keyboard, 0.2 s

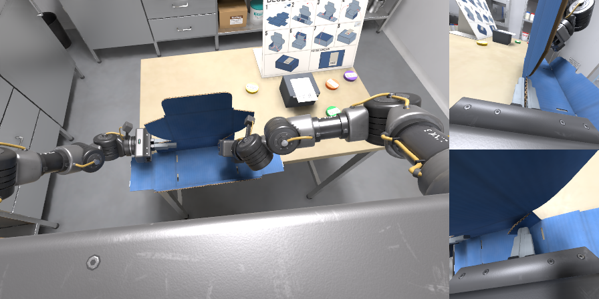R 10 675 359, -32 79 52, 95 29 16, 0. L -178 674 364, 97 17 15, 15 -1 -99, 3. Base. Head -6 63. Camera 1579, 0 89 45, 100 0 0

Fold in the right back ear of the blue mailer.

R> d1 r11 s3 k3 q1 j3 L> x3
